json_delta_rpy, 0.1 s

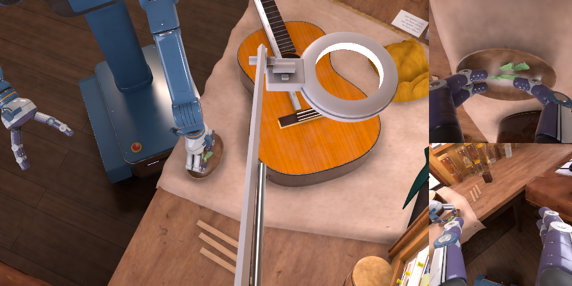R 566 -261 198, 82 28 -50, 19 -96 -22, 126, tips 0 -75 146, 12 74 147, -12 74 147. L 679 133 17, 16 5 -99, -73 68 -8, 38, tips 0 28 129, 12 -27 130, -12 -27 131. Camera 1309 52 1468, -42 8 -91, 35 93 -8

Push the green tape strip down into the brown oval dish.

{"left": {"position": {"x": -0.2, "y": 0.8, "z": 1.1}}}
